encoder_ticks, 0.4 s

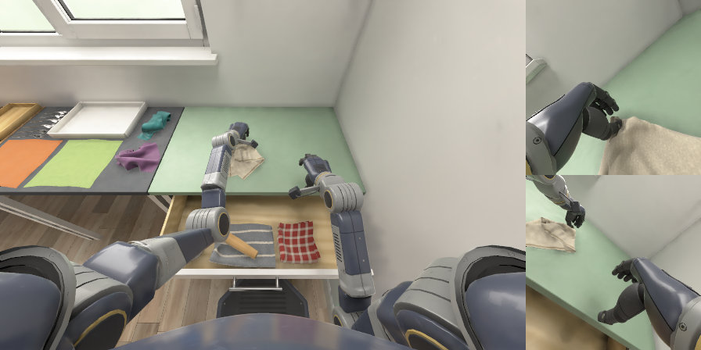R joints -33 -2 26 122 -1 -63 2, 474 -152 908, 34 3 -94, 94 10 34, 80, tips 15 0 124, 21 94 126, 3 95 125, -13 95 122, -27 94 107. L joints -18 45 23 46 4 -28 -23, 750 85 835, 40 -9 -91, -89 19 -41, 19, tips 15 -30 124, 21 -64 126, 4 -64 126, -12 -64 121, -28 -66 109. Torso joints 575. Base. Head 0 54. Camera 106 0 1426, 58 0 -81, 0 -100 0
1673,2023,2342,3439,2040,1326,2067,80,15,0,124,21,94,126,3,95,125,-13,95,122,-27,94,107,1847,2556,2308,2568,2096,1726,1790,19,15,-30,124,21,-64,126,4,-64,126,-12,-64,121,-28,-66,109,575,0,0,2048,2048,2666

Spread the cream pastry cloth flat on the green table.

1673,2023,2341,3440,2039,1326,2067,80,15,0,124,21,94,126,4,95,125,-13,95,122,-27,96,107,1845,2570,2311,2594,2066,1667,1813,29,15,-25,124,21,-69,126,4,-69,125,-12,-69,121,-28,-71,109,575,0,0,2048,2048,2666
